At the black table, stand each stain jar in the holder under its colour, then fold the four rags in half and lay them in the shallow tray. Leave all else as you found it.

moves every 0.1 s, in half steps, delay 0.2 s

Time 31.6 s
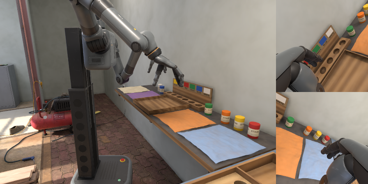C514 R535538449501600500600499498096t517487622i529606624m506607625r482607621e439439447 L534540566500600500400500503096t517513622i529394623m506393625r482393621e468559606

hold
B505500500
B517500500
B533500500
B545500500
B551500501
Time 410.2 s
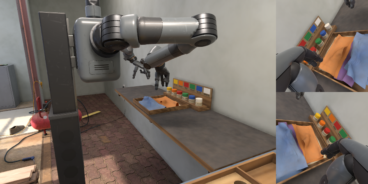C514 R535555509500600499555501584096t517487622i529604624m506607624r487540567e555485406 L505556586500600500403500523096t517513622i529394623m506393625r487460567e409464570

hold
hold
hold
hold
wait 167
done
